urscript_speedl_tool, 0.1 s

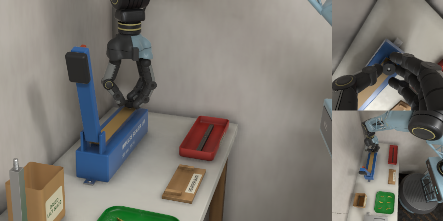R -82 497 1316, 0 100 0, 95 0 32, 24, tips 0 -22 176, 30 12 176, 0 25 179, -30 13 176. Base. Camera 1428, 1 37 93, 100 -3 0

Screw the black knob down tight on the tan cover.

speedl(in_tool([0.006, 0.008, 0.007, 0.00, 0.03, 1.76]), a=5)
rq_move(240)
set_thumb([0.000, 0.000, 0.000])
set_index([0.000, 0.000, 0.000])
set_middle([0.000, 0.000, 0.000])
set_ring([0.000, 0.000, 0.000])
set_base([0.000, 0.000, 0.00])
